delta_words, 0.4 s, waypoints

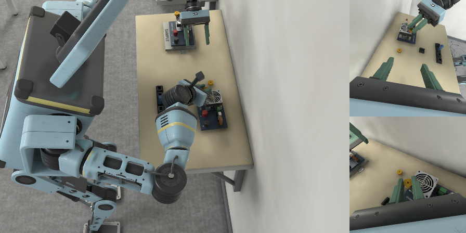R 82 1191 958, 52 57 63, 77 0 -64, 20. L 60 1152 1162, 10 58 -81, -99 0 -12, 68. Base. Camera 1272, -2 82 57, 100 3 0

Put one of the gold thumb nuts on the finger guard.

R down 5 tipaway 0 close 19 L right 0 B500500500
